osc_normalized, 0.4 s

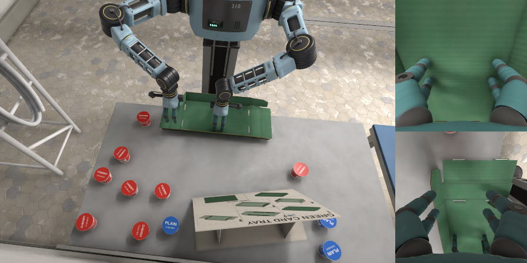R 449 -196 937, 0 0 -100, -100 0 0, 80, tips 19 -48 131, 19 48 131, -19 48 131, -19 -48 131. L 416 19 865, 0 0 -100, 100 -1 0, 100, tips 19 58 131, 19 -58 131, -19 -58 131, -19 58 131. Base. Camera 1021 -24 1799, -49 -5 -87, -11 99 1

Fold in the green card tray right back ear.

[0.104, -0.110, -0.227, 0.000, 0.000, 0.000, -0.44, 0.000, 0.000, 0.000, 0.000, 0.000, 0.000, 0.000, 0.000, 0.000, 0.000, 0.000, 0.000, 0.000, 0.000, -0.003, 0.000, 0.000, 0.000, -0.52, 0.000, 0.000, 0.000, 0.000, 0.000, 0.000, 0.000, 0.000, 0.000, 0.000, 0.000, 0.000, 0.000, 0.000, 0.000]
